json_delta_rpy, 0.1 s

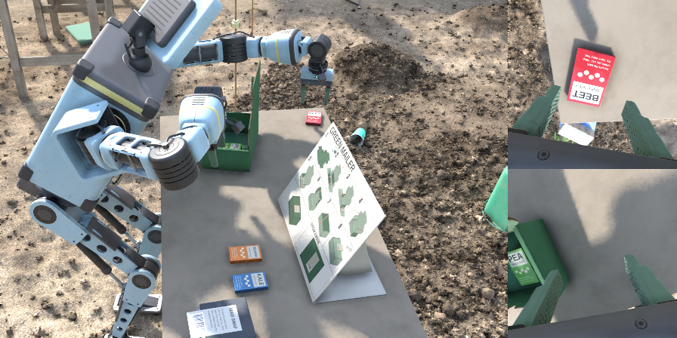R 378 -113 946, 8 20 -98, -15 -97 -21, 72. L 668 359 879, -2 0 -100, -100 6 2, 72. Base. Camera 584 -1589 1948, -5 81 -58, 100 8 1

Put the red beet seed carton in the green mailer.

{}
